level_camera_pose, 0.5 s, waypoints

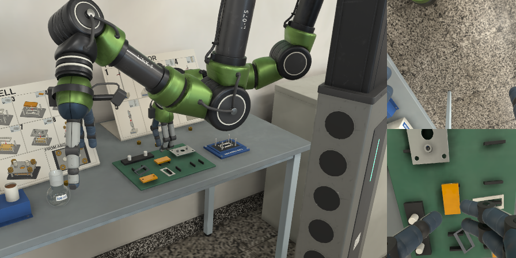R -87 606 1250, -1 100 1, 57 1 -82, 20, tips 0 -19 146, 12 18 146, -12 18 146. L -192 361 678, 0 100 0, 9 0 -100, 126, tips 0 75 145, 12 -74 147, -12 -74 147. Base. Camera 681, 1 40 92, 100 -2 0
R478651562499600501557501418020t500500500i500500500m500500500 L452590420500600500509500400126t500500500i500500500m500500500 B500500500

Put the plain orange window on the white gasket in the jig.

R477662562499600501557501418021i500501501m500501501
